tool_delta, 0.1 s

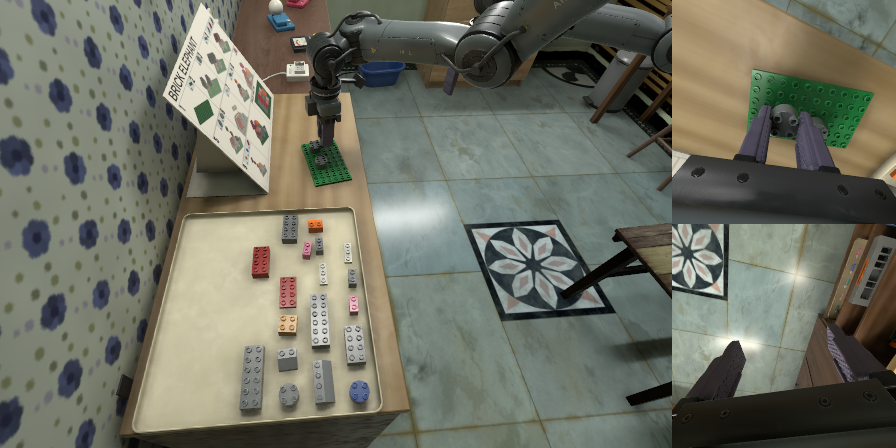R 354 482 855, 0 100 0, -89 0 -45, 94. L -13 552 712, 0 100 0, 29 0 -96, 30. Base. Camera 609, 2 79 61, 100 -3 0

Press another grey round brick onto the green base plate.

R501500500500500500500 L508486502501500500470 B500500500
